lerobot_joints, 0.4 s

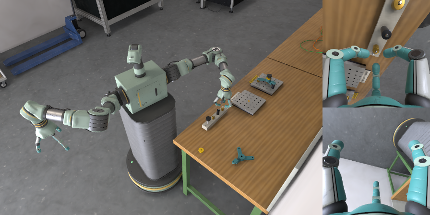R joints 121 20 60 99 13 126 -85, 164 -587 351, 0 0 -100, 0 100 0, 142, tips 0 -82 147, 71 41 147, -71 41 147. L joints 123 93 -123 125 -127 111 -119, 305 457 86, 0 0 -100, -43 -90 1, 33, tips 0 25 133, 21 -12 132, -21 -13 132. Torso joints 327. Base. Camera 1069 -431 1264, -62 32 -72, 54 84 -8
{"right_j1.pos": 121.3, "right_j2.pos": 20.2, "right_j3.pos": 59.8, "right_j4.pos": 99.2, "right_j5.pos": 12.9, "right_j6.pos": 126.3, "right_j7.pos": -85.3, "right_grip.pos": 100, "right_thumb_x.pos": 0.0, "right_thumb_y.pos": -81.8, "right_thumb_z.pos": 146.7, "right_index_x.pos": 70.7, "right_index_y.pos": 40.8, "right_index_z.pos": 146.7, "right_middle_x.pos": -70.7, "right_middle_y.pos": 40.8, "right_middle_z.pos": 146.7, "left_j1.pos": 123.0, "left_j2.pos": 93.2, "left_j3.pos": -123.2, "left_j4.pos": 125.5, "left_j5.pos": -127.2, "left_j6.pos": 110.7, "left_j7.pos": -118.5, "left_grip.pos": 23, "left_thumb_x.pos": 0.0, "left_thumb_y.pos": 24.9, "left_thumb_z.pos": 132.7, "left_index_x.pos": 20.8, "left_index_y.pos": -12.5, "left_index_z.pos": 132.4, "left_middle_x.pos": -20.7, "left_middle_y.pos": -12.5, "left_middle_z.pos": 132.5, "t1.pos": 327.4, "forward.pos": 0.0, "left.pos": 0.0, "turn_left.pos": 0.0}

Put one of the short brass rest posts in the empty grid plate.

{"right_j1.pos": 121.3, "right_j2.pos": 20.2, "right_j3.pos": 59.7, "right_j4.pos": 99.3, "right_j5.pos": 13.0, "right_j6.pos": 126.3, "right_j7.pos": -85.3, "right_grip.pos": 100, "right_thumb_x.pos": 0.0, "right_thumb_y.pos": -81.8, "right_thumb_z.pos": 146.7, "right_index_x.pos": 70.7, "right_index_y.pos": 40.8, "right_index_z.pos": 146.8, "right_middle_x.pos": -70.7, "right_middle_y.pos": 40.8, "right_middle_z.pos": 146.8, "left_j1.pos": 120.6, "left_j2.pos": 94.1, "left_j3.pos": -124.7, "left_j4.pos": 124.9, "left_j5.pos": -128.0, "left_j6.pos": 106.5, "left_j7.pos": -117.8, "left_grip.pos": 24, "left_thumb_x.pos": 0.0, "left_thumb_y.pos": 25.4, "left_thumb_z.pos": 132.3, "left_index_x.pos": 21.0, "left_index_y.pos": -12.7, "left_index_z.pos": 132.5, "left_middle_x.pos": -20.9, "left_middle_y.pos": -12.7, "left_middle_z.pos": 132.6, "t1.pos": 327.4, "forward.pos": 0.0, "left.pos": 0.1, "turn_left.pos": 0.0}
